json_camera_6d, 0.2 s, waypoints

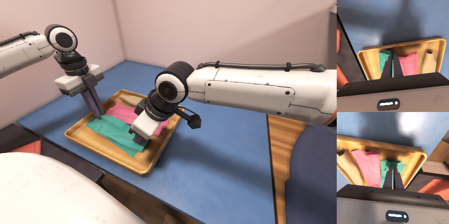R -95 82 443, -42 53 74, -42 61 -67, 5. L -265 3 532, 6 76 65, 42 -60 67, 6. Base. Head 32 42. Camera 398, 0 -74 -67
{"right": {"position": [-0.095, 0.082, 0.443], "rotation": [0.802, 0.596, 0.035, -0.422, 0.608, -0.673], "gripper": 0.005}, "left": {"position": [-0.265, 0.003, 0.532], "rotation": [-0.904, -0.235, 0.357, 0.423, -0.604, 0.675], "gripper": 0.006}, "base": [0.000, 0.000, 0.000], "head": [0.558, 0.733]}

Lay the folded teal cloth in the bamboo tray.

{"right": {"position": [-0.095, 0.087, 0.447], "rotation": [0.807, 0.590, 0.025, -0.422, 0.605, -0.676], "gripper": 0.002}, "left": {"position": [-0.266, 0.010, 0.537], "rotation": [-0.904, -0.235, 0.356, 0.423, -0.605, 0.675], "gripper": 0.005}, "base": [0.000, 0.000, 0.000], "head": [0.561, 0.733]}
